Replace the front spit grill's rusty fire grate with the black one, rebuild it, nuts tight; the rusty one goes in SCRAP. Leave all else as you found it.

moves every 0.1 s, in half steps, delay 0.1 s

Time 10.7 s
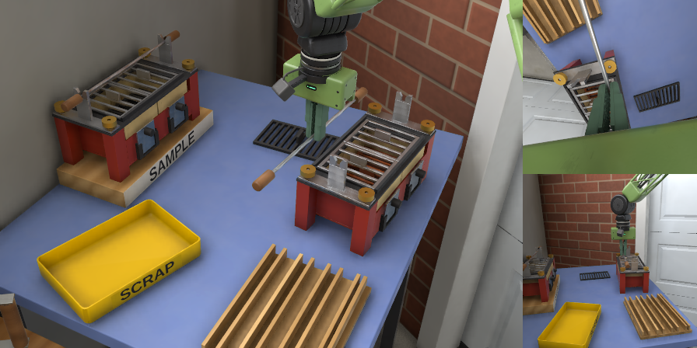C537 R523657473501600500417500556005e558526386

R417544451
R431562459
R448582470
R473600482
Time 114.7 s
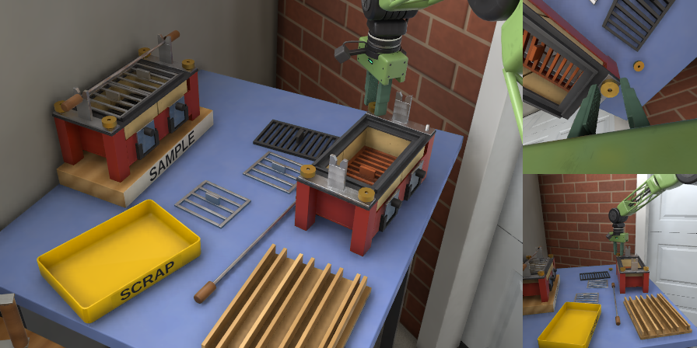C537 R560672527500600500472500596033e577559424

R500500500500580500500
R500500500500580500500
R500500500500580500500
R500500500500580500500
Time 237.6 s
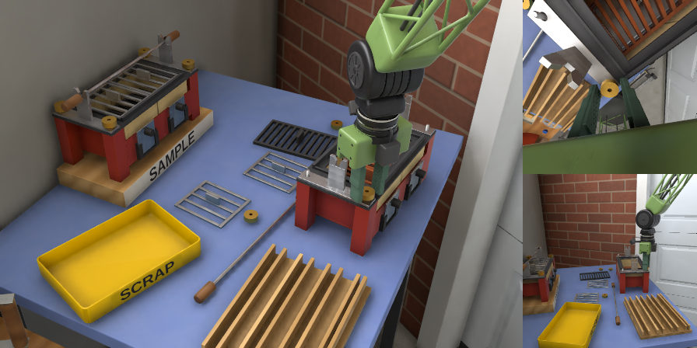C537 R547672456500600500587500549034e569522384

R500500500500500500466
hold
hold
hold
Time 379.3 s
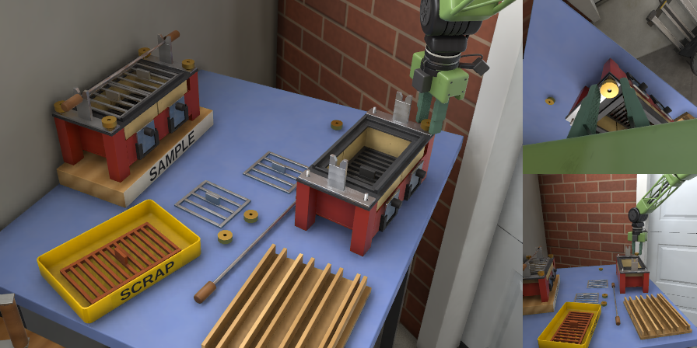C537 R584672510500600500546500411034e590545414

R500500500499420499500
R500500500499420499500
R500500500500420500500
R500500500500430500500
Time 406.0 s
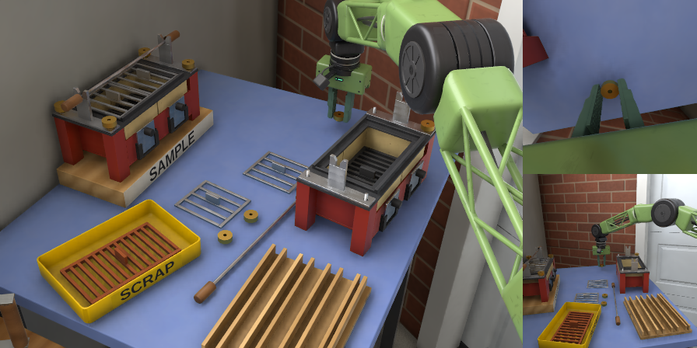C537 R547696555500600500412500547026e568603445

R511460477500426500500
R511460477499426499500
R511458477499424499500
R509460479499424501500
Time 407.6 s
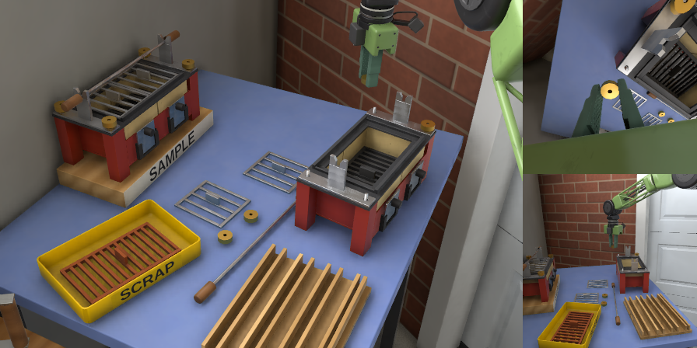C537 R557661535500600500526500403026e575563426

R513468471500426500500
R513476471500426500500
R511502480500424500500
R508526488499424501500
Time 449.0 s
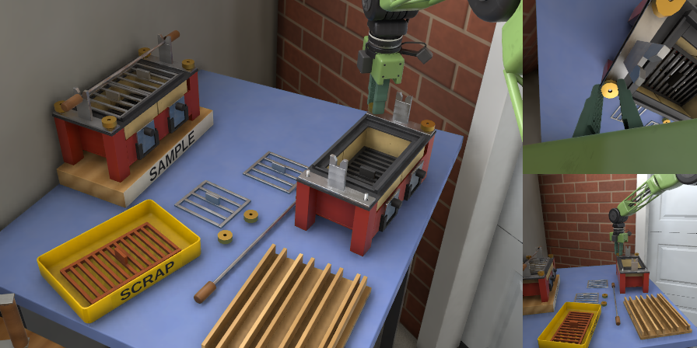C537 R561672527500600500516500401024e577560424

R497500503500580500500
R497500503500580500500
R497500503500580500500
R497500503500580500500
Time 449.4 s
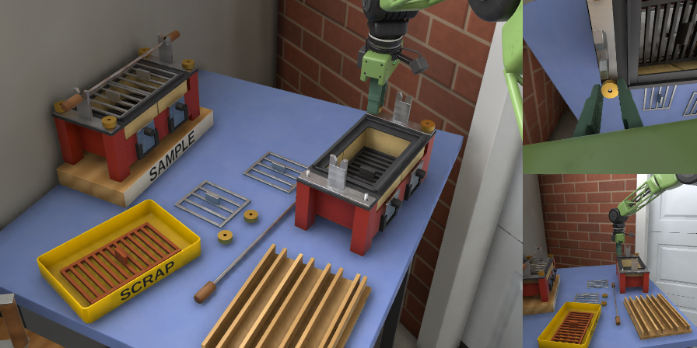C537 R561672526500600500449500414024e577559424

R499500504500580500500
R499500504500582500500
R499500504500582500500
R499500504500580500500
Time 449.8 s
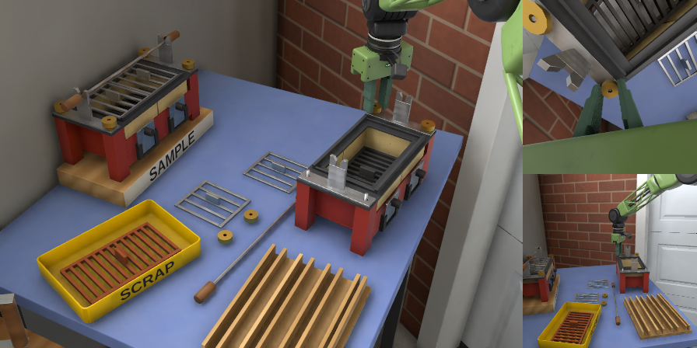C537 R560673526500600499408500460024e577560424

R499500504501580499500
R499500504501580499500
R500500506501580499500
R500500506501580499500
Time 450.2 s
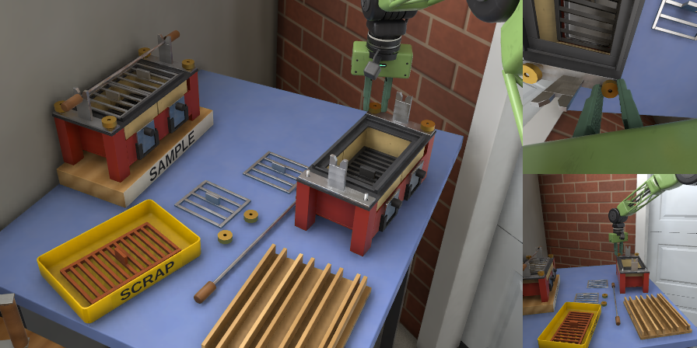C537 R560673526500600499402500520024e577560424

R500500506501580499500
R500500506501582499500
R502500504501582499500
R502500504501580499500
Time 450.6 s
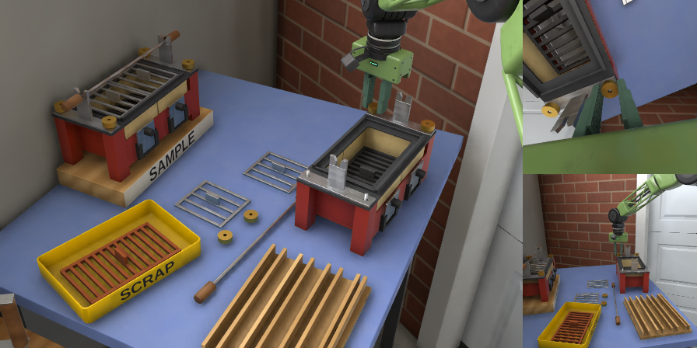C537 R560673526500600499432500574024e577560424

R502500504501580499500
R502500504501580499500
R503500503501580499500
R503500503501580499500
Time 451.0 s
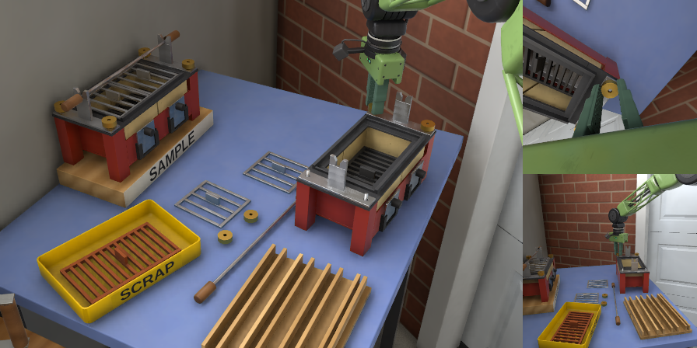C537 R560673527499600500487500599024e577560424

R503500503500580497500
R503500503500582497500
R503500503501582499500
R501500501500580500500
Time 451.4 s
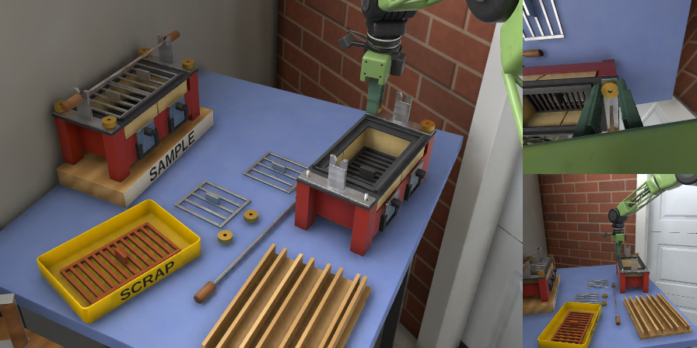C537 R560673527500600500540500592024e577560424

R501500501500580500500
R501500501501580499500
R503500500500568500500
R501500501500536500500
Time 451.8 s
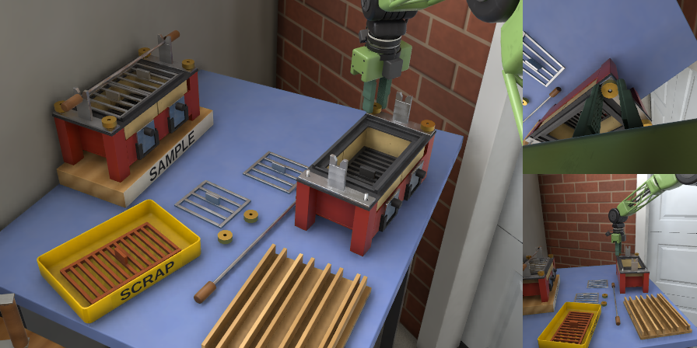C537 R560673527500600500586500551024e577560424

hold
hold
R500500500500500500510
R500500500500500500509
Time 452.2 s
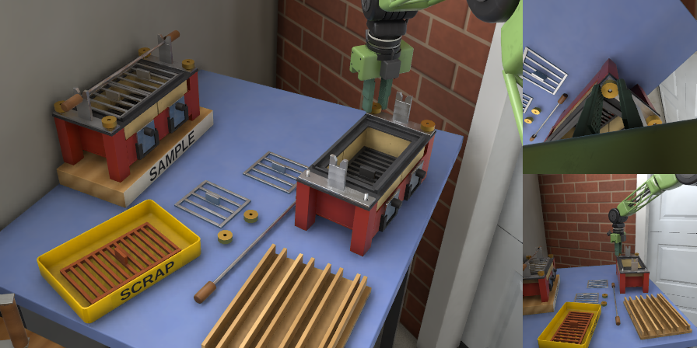C537 R560673527500600500593500537024e577560424

hold
hold
R500500500499498499500
R500500500500472500500
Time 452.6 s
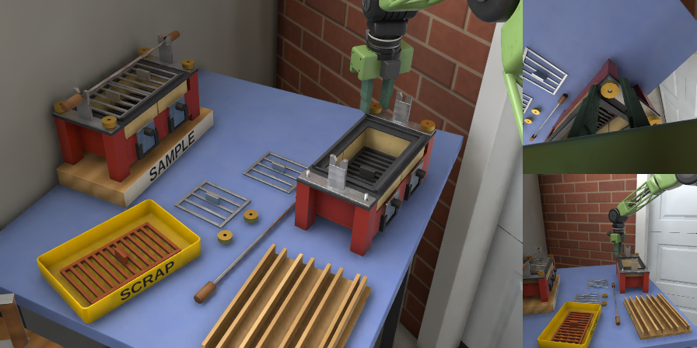C537 R560673527500600500593500537034e577560424

R500500500500440500500
R501498499500424500500
R500500500500420500500
R500500500500420500500
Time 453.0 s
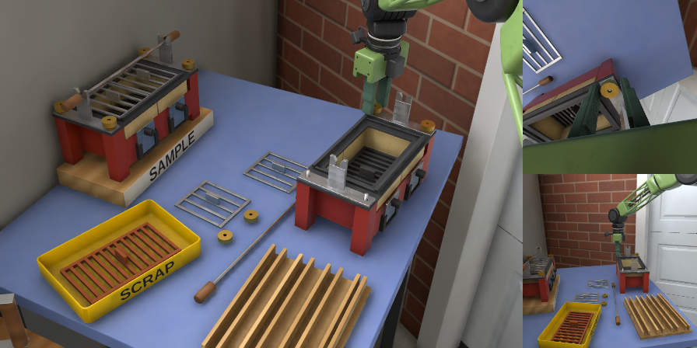C537 R560673527500600500567500574034e577560424

R500500500500420500500
R500500500500420500500
R500500500500420500500
R500500500500420500500
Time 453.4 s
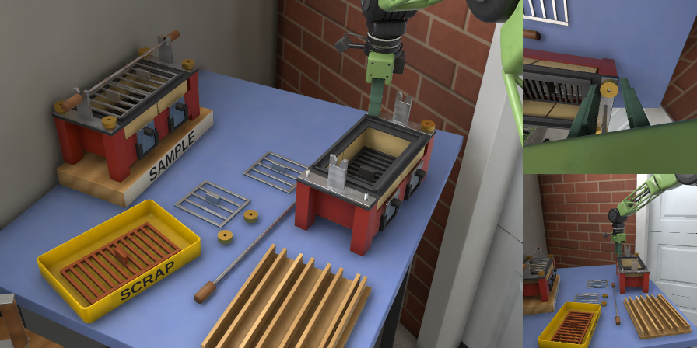C537 R560672527500600500512500599034e577560424

R500500500500420500500
R500500500500420500500
R500500500500420500500
R500500500500422500500
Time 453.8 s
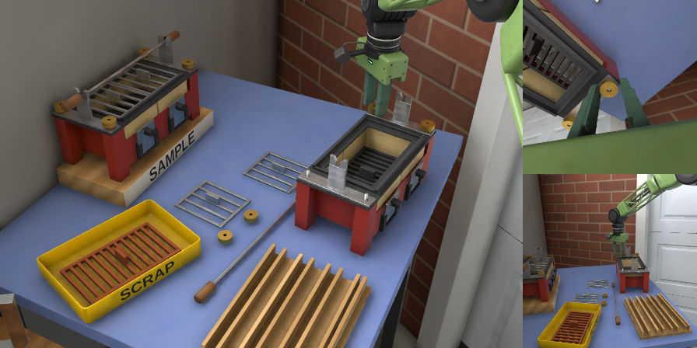C537 R560673527500600500453500588034e577560424

R500500500499422501500
R500500500499420501500
R500500500500420500500
R500500500500420500500
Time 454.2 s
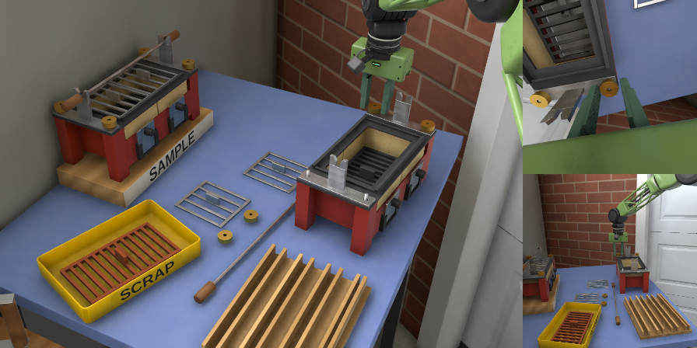C537 R560673527500600500411500545034e577560424

R500500500500420500500
R500500500500420500500
R500500500500420500500
R500500500500420500500
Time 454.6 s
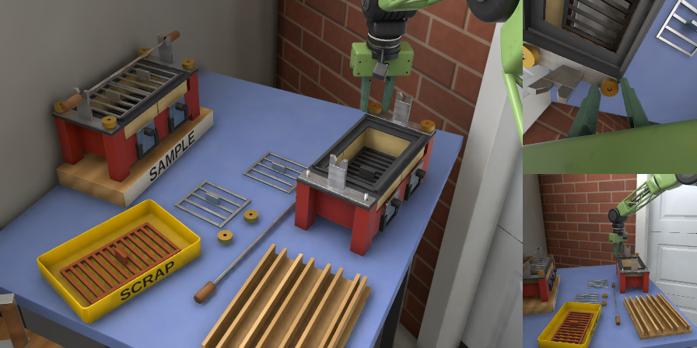C537 R560672527500600500400500493034e577560424

R500500500500430500500
R500500500500462500500
hold
hold
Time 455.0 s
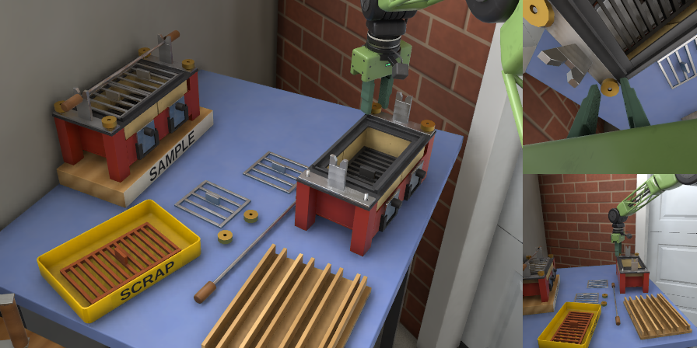C537 R560673527500600500415500448034e577560424

R500498500500500500466
hold
hold
hold
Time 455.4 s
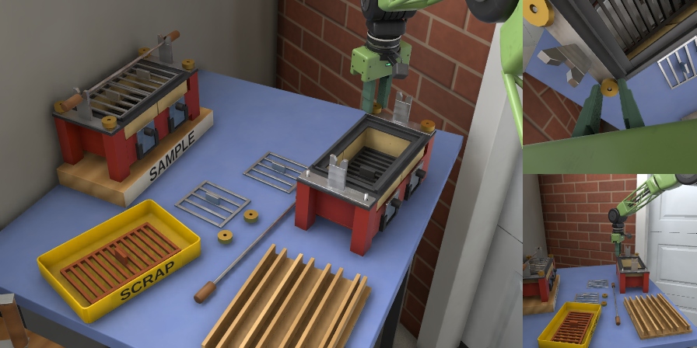C537 R560673527500600500415500448026e577560424

hold
hold
R500500500500510500500
R500500500500540500500
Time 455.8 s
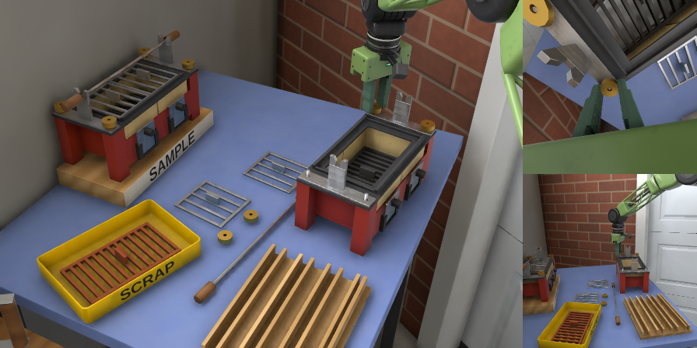C537 R560673527500600500414500449026e577560424

R500500500500568500500
R501500501500578500500
R500500500500580500500
R500500500500580500500
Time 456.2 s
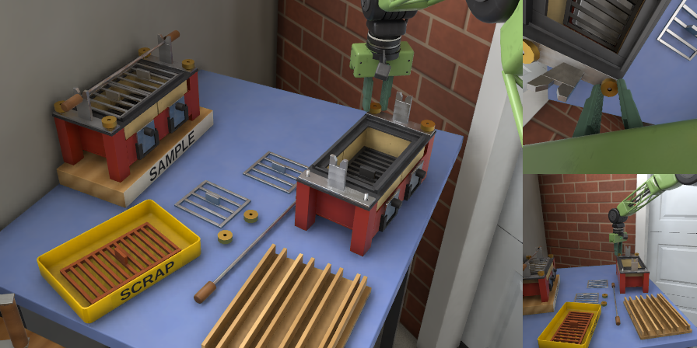C537 R560673527500600500400500496024e577560424

R500500500500580500500
R500500500500582500500
R500500500500582500500
R500500500500584500500
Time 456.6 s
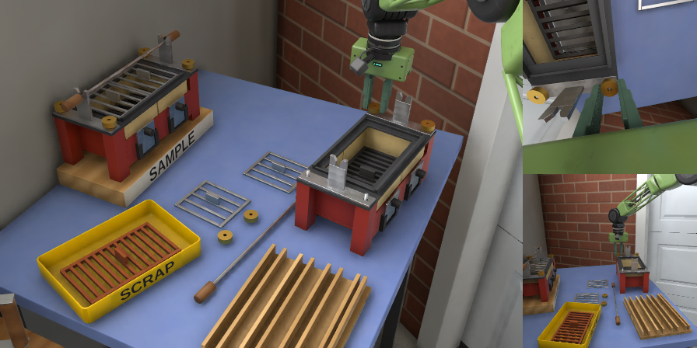C537 R560673527500600500415500552025e577560424

R500500500500584500500
R497500500500584500500
R497500500500582500500
R499500501500580500500
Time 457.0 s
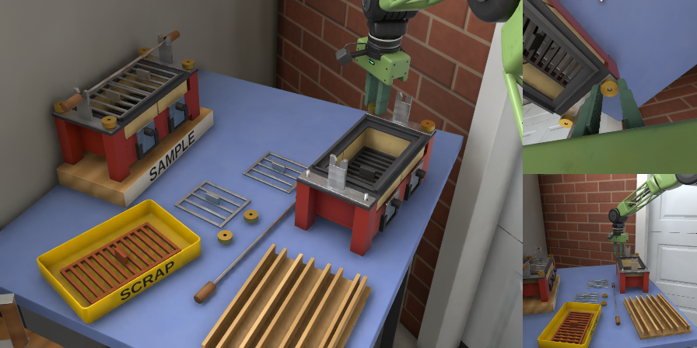C537 R560673527500600500461500592026e577560424

R499500501500556500500
R499500501500526500500
hold
R500500503
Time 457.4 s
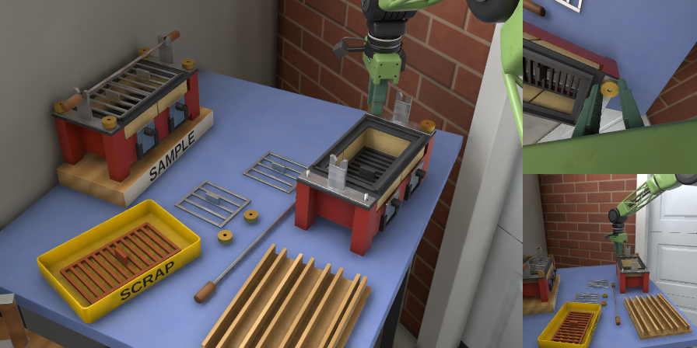C537 R560673527500600499493501600026e577560424

hold
R500500503501526499500
R500500503501558499500
R499500501501570501500
R500500503501548501500
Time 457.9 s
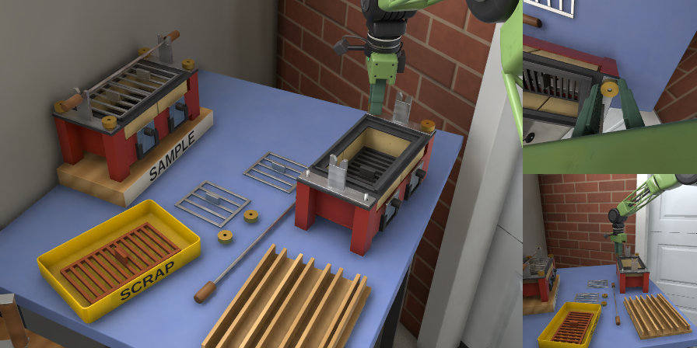C537 R560673527501600499506501600027e577560424

hold
hold
hold
R500500503500532500500
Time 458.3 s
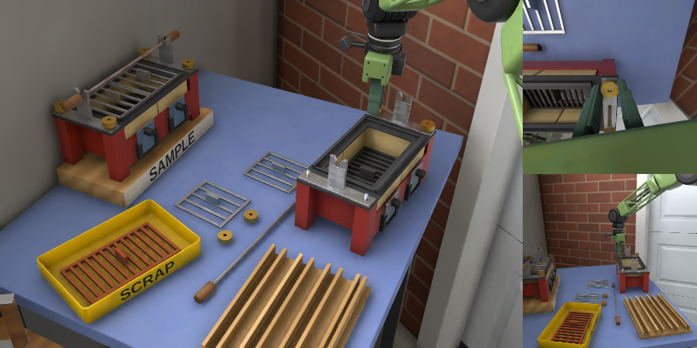C537 R560673527500600500534500594025e577560424

R500500503500566500500
R500500503501566499500
R501500501501540499500
hold
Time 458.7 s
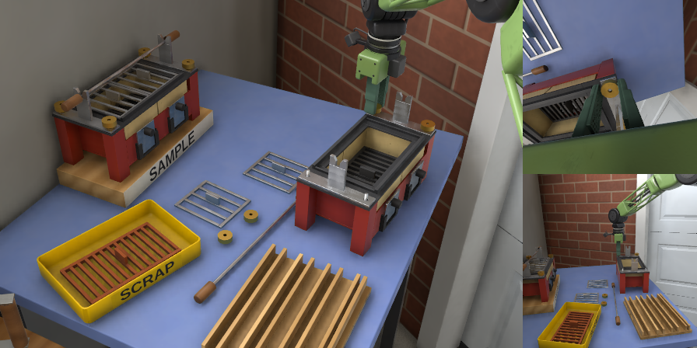C537 R560673527500600500564500577026e577560424

hold
R501500501500526500500
R501500501500550500500
R501500501500558500500
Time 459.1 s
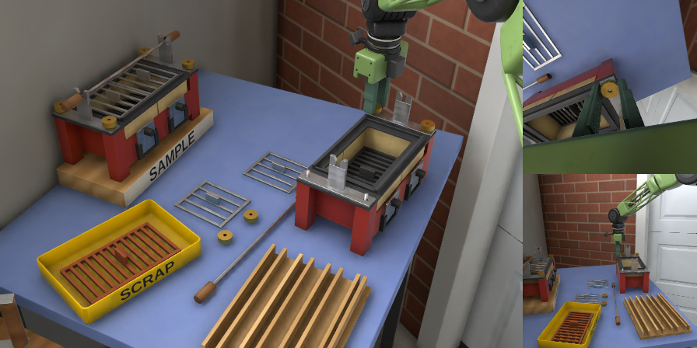C537 R560673527500600500573500568026e577560424

R501500501500556500500
R501500501500534500500
R501500501501512499500
hold
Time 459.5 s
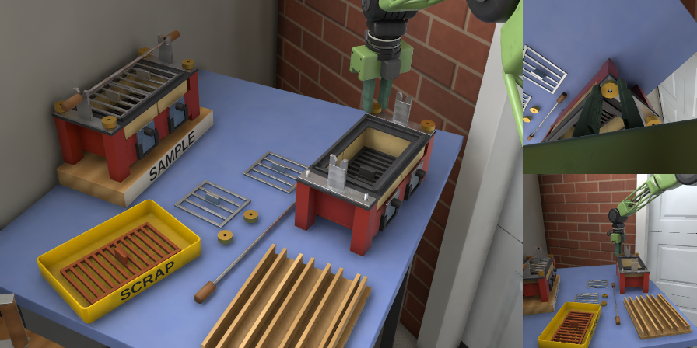C537 R560673527500600500592501539025e577560424

hold
R500498500500498500510
R500498500500498500509
hold
